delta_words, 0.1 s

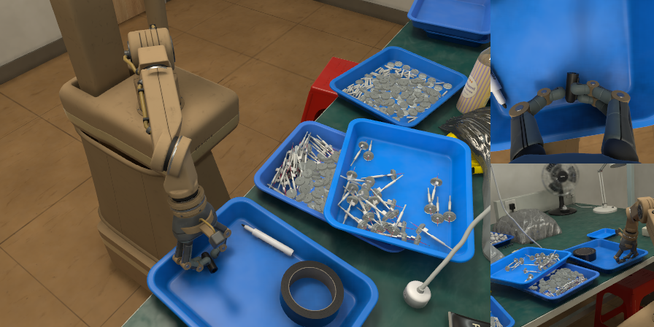R -66 633 382, 20 95 -24, -77 0 -63, 11, tips 0 -16 109, 10 5 103, -10 13 109. Camera 642, 0 71 71, 100 0 0

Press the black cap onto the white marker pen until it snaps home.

R right 2 up 13 near 1 tipaway 0 open 10t500497500i500510504m500504500
